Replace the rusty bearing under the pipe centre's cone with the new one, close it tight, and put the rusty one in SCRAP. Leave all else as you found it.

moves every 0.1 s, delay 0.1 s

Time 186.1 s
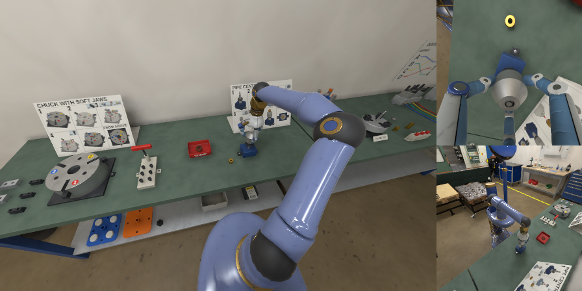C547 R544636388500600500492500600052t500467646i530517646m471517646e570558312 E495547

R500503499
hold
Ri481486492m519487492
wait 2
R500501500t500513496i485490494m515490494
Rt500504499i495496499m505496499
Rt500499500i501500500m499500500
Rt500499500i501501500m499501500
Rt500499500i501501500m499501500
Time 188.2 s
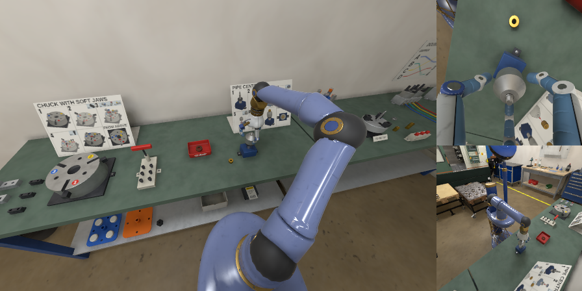C547 R544630388500600500478500597068t500458647i537521646m464521646e570557311 E495547

R492462495500481499500e496495496
R480474487499481499500
R469489479499481500500
R463499476500480500500
R463504476500481500500
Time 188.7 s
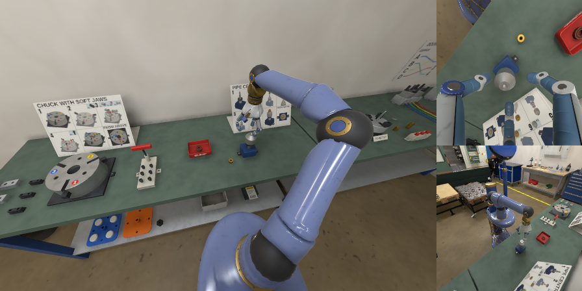C547 R534617381500600500445500584068t500458647i537521646m464521646e567552306 E495547

R465512477499481500500
R470521480499481500500e502502503
R479530487499481501500
R487537492500481501500
R494541496500481500500
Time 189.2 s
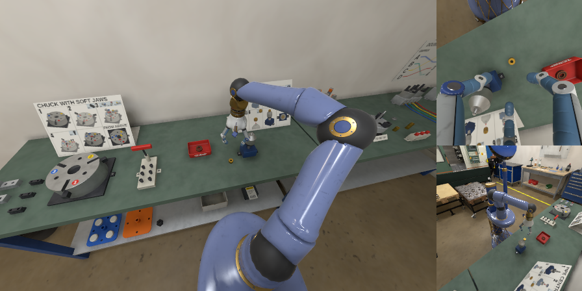C547 R518630371500600500417500556068t500458647i537521646m464521646e568553308 E495547

R498541498500481500500
R500538500500481501500e511520515
R500535500500482501500e511520514
R500525500500488500500e506514510
R500516500
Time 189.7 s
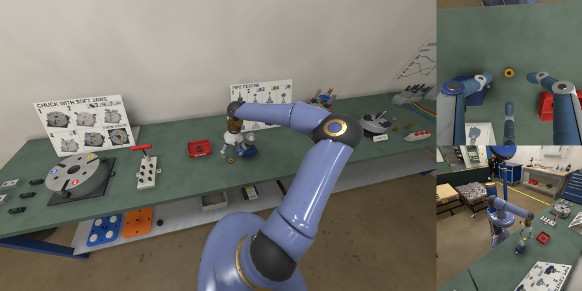C547 R518649371500600500404500528068t500458647i537521646m464521646e572562315 E495547

R500507500500499500500
hold
hold
R500506500t500503500i498499500m502499500
R500514500t500505500i496498500m504497500
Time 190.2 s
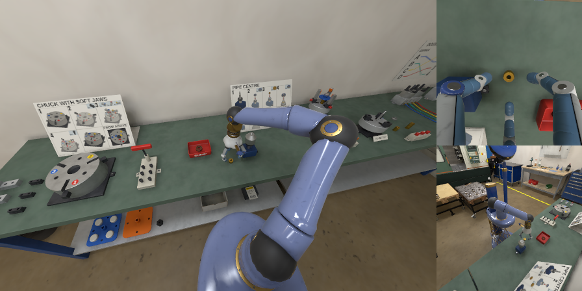C547 R518651371500600500404500527068t500458647i537521646m464521646e572563316 E495547

R500523500
R500527500t500505500i496498500m504497500
R500522500t500505500i496497500m504498500
R500514500i496497500
R500506500501500500500t500503499i496498499m504498499
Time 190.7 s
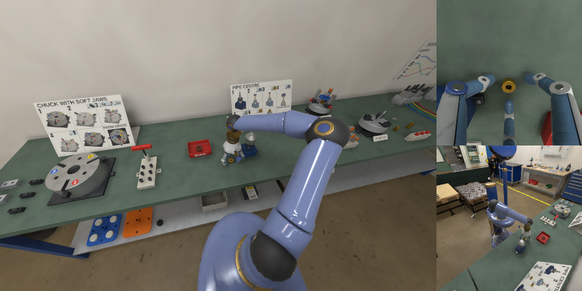C547 R518662371500600499404500527055t500465647i531518646m469518646e572567320 E495547

Rt500508498i490494497m511494497
Rt500500501i499500500m501500500
Rt500498501m498501501
Rt500500501i501501502m499501502
Rt500505500i498498501m503498501
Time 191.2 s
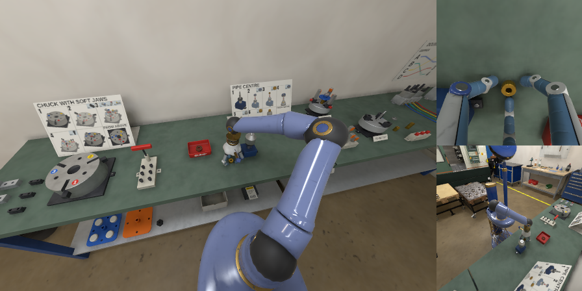C547 R518663371500600500404500527048t500468647i527516646m473516646e572567320 E495547

hold
Rt500505500i496497500m504497500
Rt500505500i495498500m505497500
Rt500505500i495498500
Rt500505500i495498500m505497500
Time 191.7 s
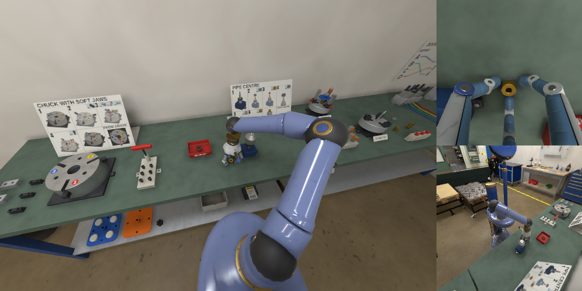C547 R518663371500600500404500527034t500476647i523513647m478512647e572567320 E495547

Rt500505500i496497500m505497500
Rt500505500i496497500m505497500
Rt500505500i496497500m505497500
Rt500499500i495497500m500500499
Rt500504498i496498498m505497497
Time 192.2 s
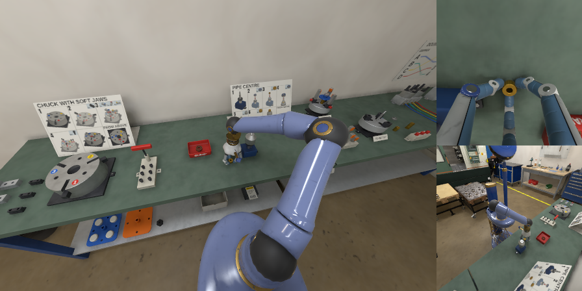C547 R518663371500600500404500527024t500480647i517510648m482510647e572567320 E495547

Rt500509496i490495495m511493494
Rt500512495i489494493m514492493
R500499500
R500495500
R500489500500499500500t500510496i490493495m512493494e503498497
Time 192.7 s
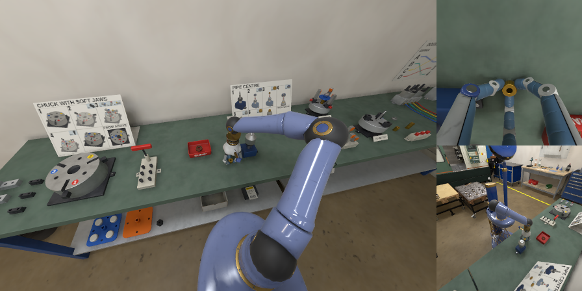C547 R518663371500600500404500527021t500482647i516510646m484510646e572567320 E495547

R500478500500496500500e503495494
R501469500500492500500e503491491
R500462499500487500500e502490489
R500458500499483500500t500511495i487492494m513491493e502491490
R500456500499481499500t500512494i486492492m515490492e501492491
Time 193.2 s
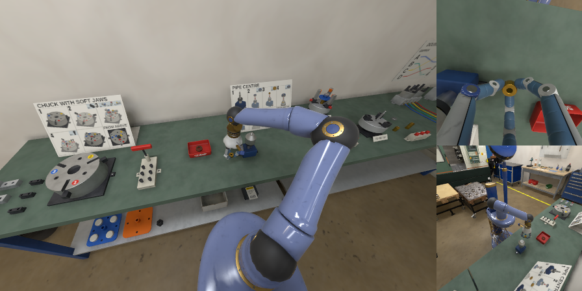C547 R518646371500600500400500509021t500482647i517510646m484510646e574563315 E495547

R500456500500481500500t500513493i484491491m516489491e500493492
R501457501500481500500e500494493
R504456502499481500500t500513494e500495495
R511460507499481499500i485490492e501498498
R518465512500481499500e502502500
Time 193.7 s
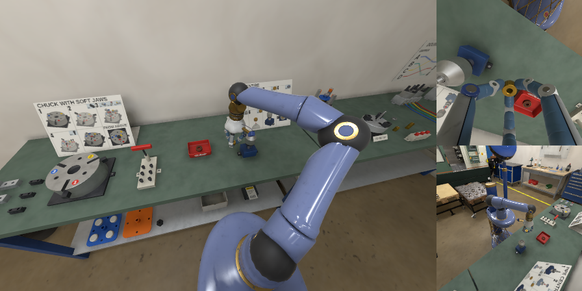C547 R520623372500600500404500474021t500482646i516510646m484509646e574560311 E495547

R526475517500481500500
R532485521499481500500
R536493524500481499500
R536499525500481499500
R532505522500481499500
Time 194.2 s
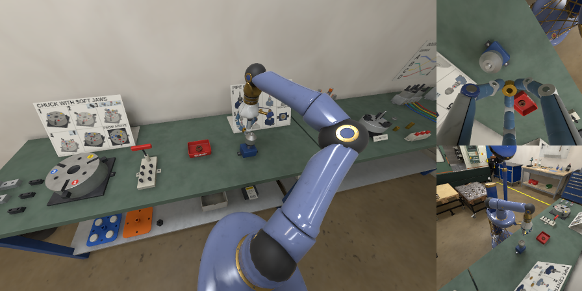C547 R536615383499600500419499442021t500482646i516510646m484509646e577565314 E495547

R526511517500481499500
R516513510501485499500e508514506
R507511504501489499500
R501506501
hold
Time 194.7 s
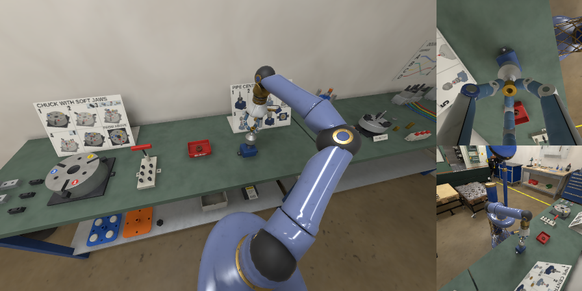C547 R544620388500600500435500424021t500482646i516510646m484509646e580571317 E495547

hold
R500500500500500500500
hold
R500503500
R500506500
R501507500
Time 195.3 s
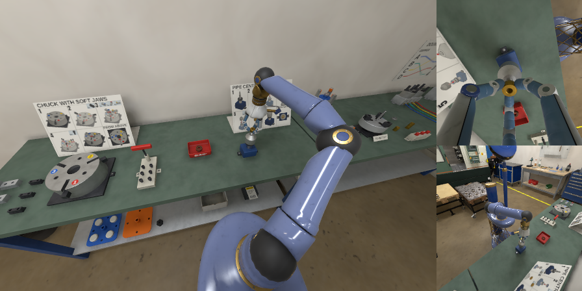C547 R544622388500600500435500424021t500482646i516510646m484509646e581571317 E495547

R501506500
R500505500
R500505500
R500503500
hold
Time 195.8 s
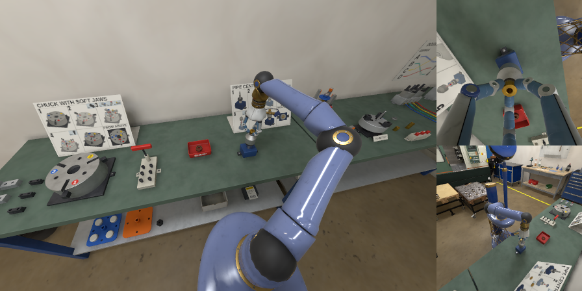C547 R544624388500600500435500424021t500482646i516510646m484509646e582572317 E495547

hold
R500501500500522500500
R500501500500544500500e496491496
R500501500500554500500
R500501500500555501500
R500501500500555501500e493488494
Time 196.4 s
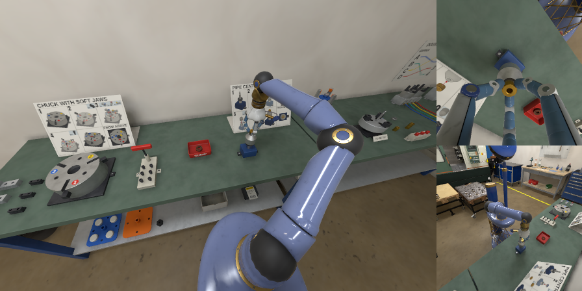C547 R544624388500600500403500474021t500482646i517509646m484510646e579567315 E495547

R500501500500555501500
R500501500500555500500e492488495
R500501499500556500500
R500501500500554501500
R500500500501555501500e489489495
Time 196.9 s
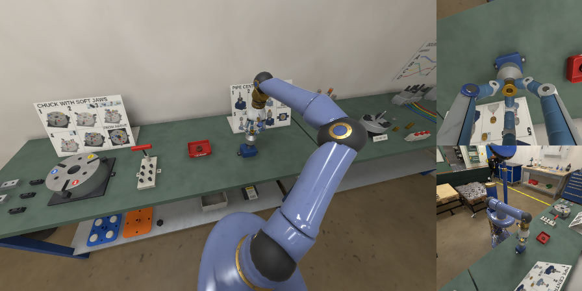C547 R544625388500600500427500568021t500482646i516509646m484510646e574561312 E495547

R499500500501555500500m515488492
R499501500500554500500
R500500500500554501500e489490497
R500500500501555501500
R500500500501554500500
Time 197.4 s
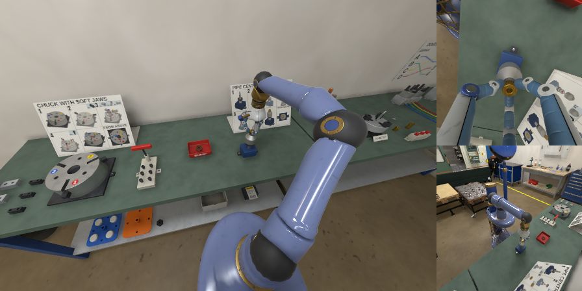C547 R544624388500600500519500598021t500482646i516509646m484509647e567555310 E495547

R499500500500554500500e488492498
R499500500500555501500
R500500500501554501500
R499500500501554500500e488494497
R500500500500554500500
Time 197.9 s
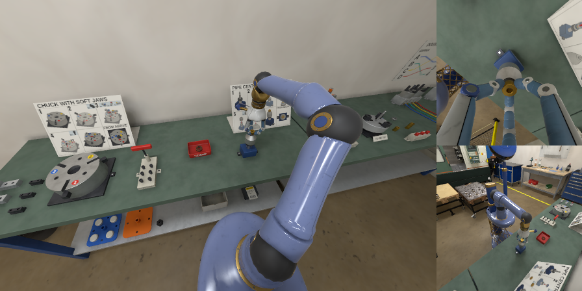C547 R544625388500600500593500537021t500482646i517509646m484509647e560551309 E495547

R500500501500554501500
R500500501501555500500
R500500500501555500500e490495498
R500500500501550500500
R500500501500532500500
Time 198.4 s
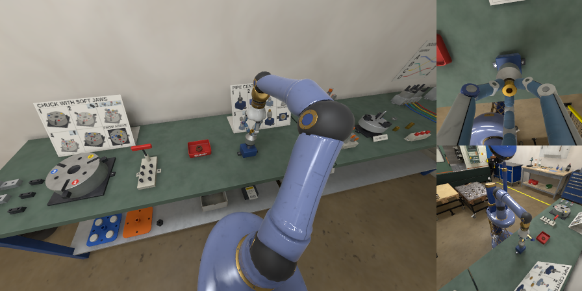C547 R544625388500600500576500435021t500482646i516509646m484509647e554548308 E495547

R499500500500512500500
hold
hold
R500500501t500510496i488493494m511491494
Rt500504498i496498498m504497498
Rt500499500i501500500m499500500
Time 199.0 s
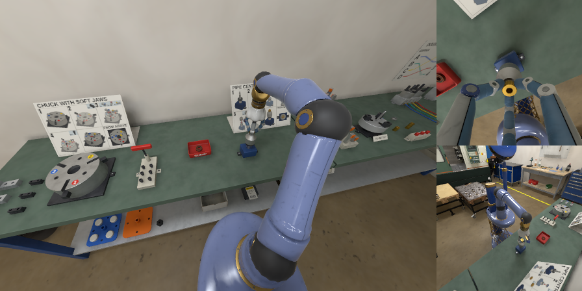C547 R544625388500600500569500427025t500480647i518510647m482510647e554548309 E495547

Rt500499500i501500500m499500500
R500500500t500498500i502500500m499500500
Rt500497500i502501500m499501500
Rt500495500i504502500m495502500
Rm495503499
Rm497502500
Ri501501500m499501500
R500500500500496500500
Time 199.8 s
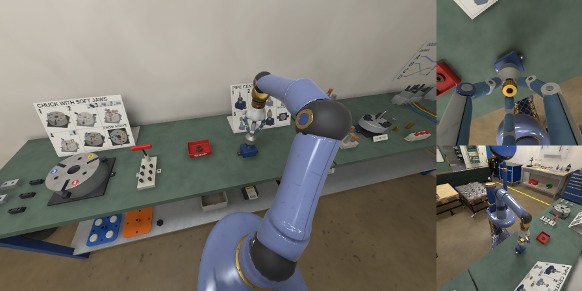C547 R544625388500600500569500427034t500475647i522512647m478513647e554548308 E495547

R500500500500477500500
R500500500500456500500
R500500500500446499500e513505501
R500500500500444499500
R501500500500443500500
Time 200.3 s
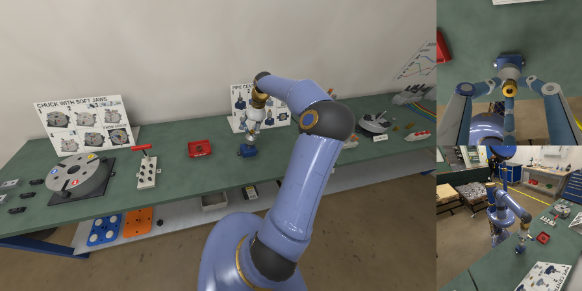C547 R543625388500600500599500483035t500475647i522513647m478513647e558550309 E495547

R500500500499444500500e513506502
R500500500499443499500
R500500500500444499500e514508503
R500500499500444500500
R500500500499444500500
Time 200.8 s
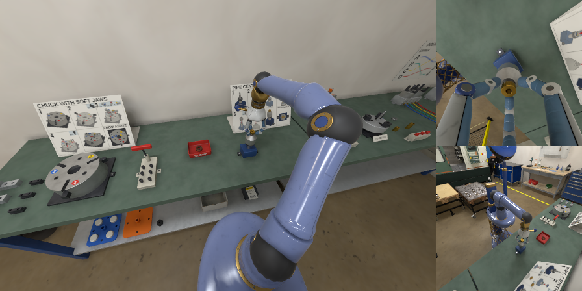C547 R544625388500600500564499577034t500475647i522513647m478513647e565553310 E495547

R500500500499444500500e513510505
R500500500500444500500
R500500500500444500500e514512504
R500500500500443499500
R500500500500443499500e513513506
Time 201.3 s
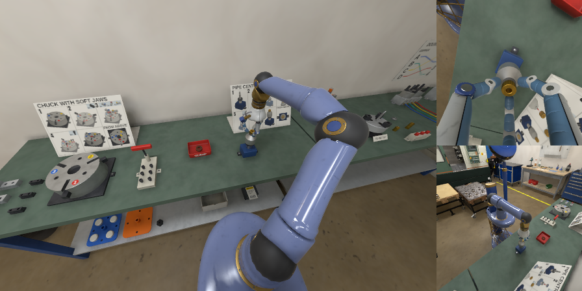C547 R544624388500600500466499594034t500475647i522513647m478513647e572559312 E495547

R500500499499444499500
R500501500499443499500
R500501501500444500500e510514506
R500500500500443500500
R500500500500444499500e510515506
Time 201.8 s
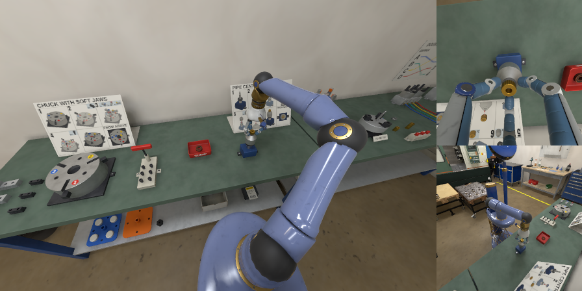C547 R544625388500600500402499518034t500475647i522513647m478513647e578566314 E495547

R499500500500444499500
R500500500499444499500
R500500500500444499500e507514506
R499500500500444500500
R500500499499444500500
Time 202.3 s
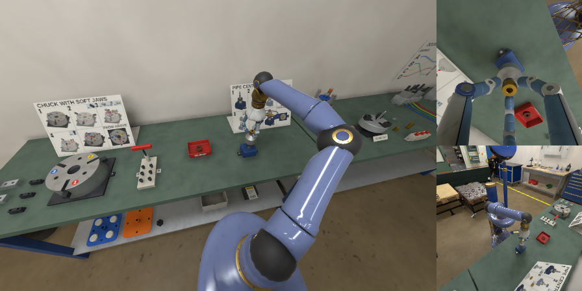C547 R544625388500600500435500424034t500475647i522513647m478513647e582573317 E495547

R500500500500448499500e505512505
R500500500500466500500
R500500500500487500500
R500500500
hold
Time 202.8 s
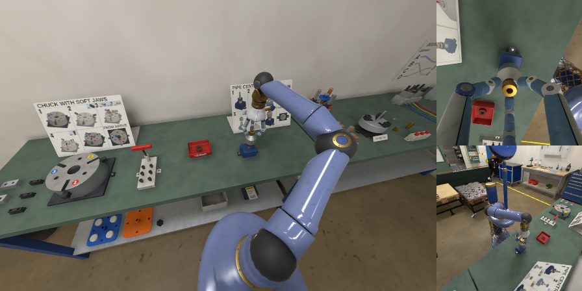C547 R544625388500600500490500401034t500475647i522513647m478513647e583577319 E495547

Rt500503500i497498500m503498500
Rt500505500i495497500m505497500
Rt500505500
Rt500505500i495497500m505497500
Rt500505500i497499500m505497500
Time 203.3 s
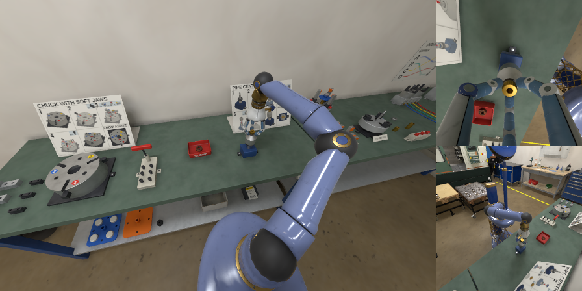C547 R544625388500600500489500401025t500480647i518510647m482511647e583577319 E495547

Rt500501499i498499499m501499499
Rt500505497i492496496m507496496
Rt500509495i487492493m512493493
R500500500500504500500t500510496
R500500500500523500500
R500499500500544500500
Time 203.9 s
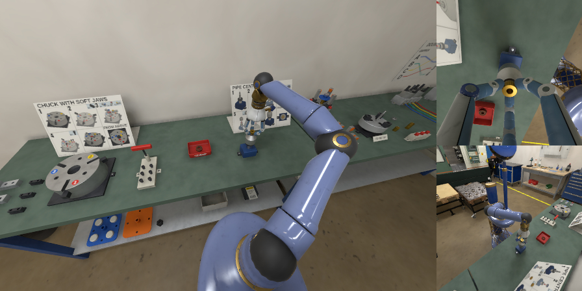C547 R544625388500600500483500401021t500482646i517509647m484510646e583576318 E495547

R500499499500555500500i486493493m512492494e495488495
R500499499500556501500t500510495i485493492m513491492
R500499500500556501500t500512494i483492491m515490492
R500499500501556500500t500513494i483492491m515490491e493488495
R499499500501556500500
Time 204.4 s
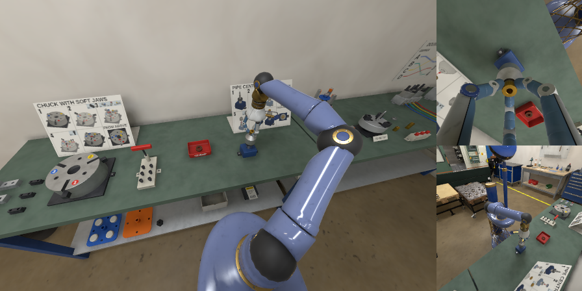C547 R544625388500600500408500460021t500482646i517509646m485509646e580569315 E495547

R499499500500556501500
R499499500500556501500e491487496
R500499500500556500500
R500499500500556500500
R499499500501557501500e489488495
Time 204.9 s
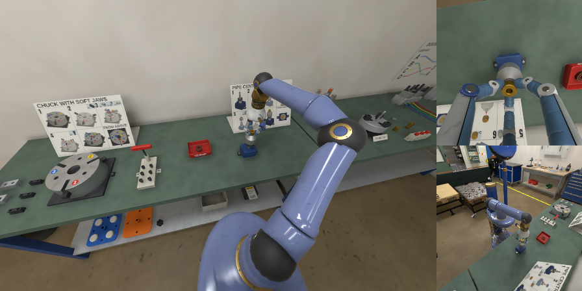C547 R544625388500600500426501567021t500482646i517508646m484509646e574561313 E495547

R499499500501557501500
R499499500500556501500
R499499500500556500500e488489497
R499499500501556500500
R499499500501557500500
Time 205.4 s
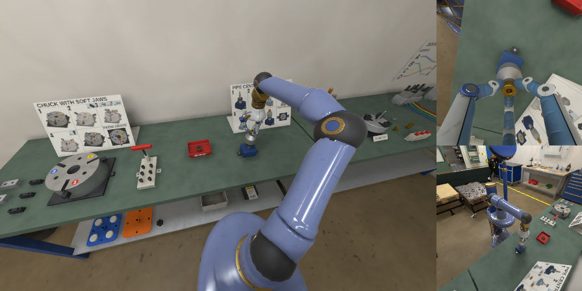C547 R544625388500600499510500599021t500482646i516509646m484509646e568555311 E495547

R499498500501557501500e488492497
R500498501501556501500
R500499500500556500500
R499498500500556500500
R500498500501557500500e489493498
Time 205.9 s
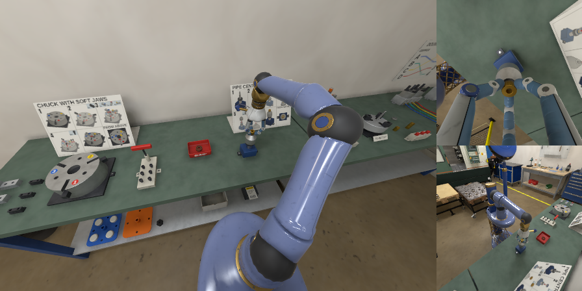C547 R544625388500600499591500542021t500482646i516509646m484509646e560551309 E495547

R500498500501557500500
R500498500501557500500
R500498500501556500500
R500498500500552500500e491497499
R500498500500533500500
